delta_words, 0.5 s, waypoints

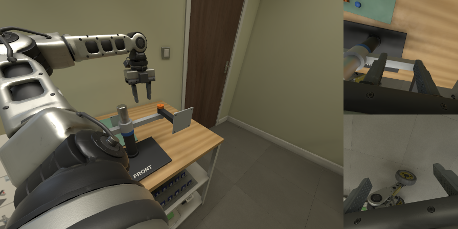R 336 507 -465, 0 100 0, -42 0 -91, 110. L -129 191 479, -1 100 2, 82 0 57, 48. Base. Head 55 30. Camera 1225, 0 50 87, 100 0 0

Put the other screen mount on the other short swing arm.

R right 0 L left 149 down 79 away 98 tipaway 3 cw 2 tipleft 2
